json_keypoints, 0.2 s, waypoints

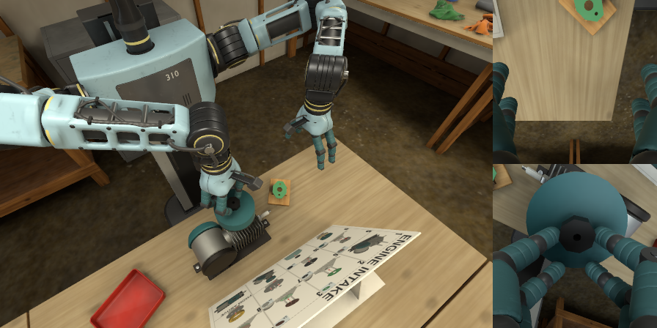R 428 -3 231, 0 0 -100, 51 -86 0, 27, tips 19 -20 131, 19 23 132, -19 18 131, -19 -18 131. L 410 265 215, 0 0 -100, -100 1 0, 112, tips 19 66 131, 19 -66 131, -19 -66 131, -19 66 131. Base. Camera 706 -87 723, -54 28 -79, 54 84 -7
{"right": {"points": [428.5, -3.2, 351.2, 416.3, 17.1, 231.3, 440.5, -23.2, 231.2], "thumb": [18.9, -19.8, 131.2], "index": [18.6, 23.5, 131.5], "middle": [-18.6, 17.9, 130.5], "ring": [-18.6, -17.7, 130.5]}, "left": {"points": [410.3, 264.4, 335.1, 343.9, 265.0, 215.4, 475.6, 264.2, 214.8], "thumb": [18.6, 66.1, 131.0], "index": [18.6, -66.1, 131.0], "middle": [-18.6, -66.1, 131.0], "ring": [-18.6, 66.1, 131.0]}, "base": [0.0, 0.0, 0.000]}

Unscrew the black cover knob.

{"right": {"points": [438.3, -10.9, 350.7, 424.8, -5.5, 230.7, 451.3, -16.3, 230.6], "thumb": [18.9, 8.2, 116.2], "index": [18.6, -21.5, 103.5], "middle": [-18.6, -20.1, 105.5], "ring": [-18.6, 20.3, 105.5]}, "left": {"points": [410.7, 264.2, 335.5, 344.2, 264.9, 215.8, 475.9, 264.1, 215.1]}, "base": [0.7, 0.1, 0.001]}
